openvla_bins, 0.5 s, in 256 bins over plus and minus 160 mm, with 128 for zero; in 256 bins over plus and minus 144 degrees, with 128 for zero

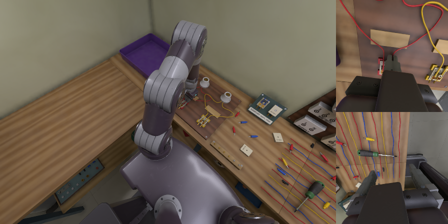R 590 350 460, 1 48 88, -62 70 -37, 94. L 124 -78 861, 6 43 90, 66 66 -35, 3. Base. Camera 744, 0 -48 -88

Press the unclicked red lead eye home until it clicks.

128 128 128 128 128 128 255 128 128 128 128 128 128 50 128 128 128
